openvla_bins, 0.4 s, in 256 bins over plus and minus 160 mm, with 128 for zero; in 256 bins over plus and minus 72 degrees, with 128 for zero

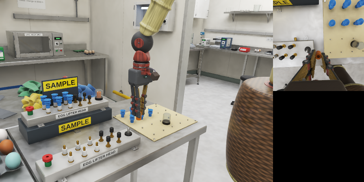R 12 82 868, -3 95 31, 76 -18 63, 19. Base. Camera 1319, 5 -95 -31

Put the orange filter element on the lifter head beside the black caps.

101 139 109 128 128 128 0 128 128 128
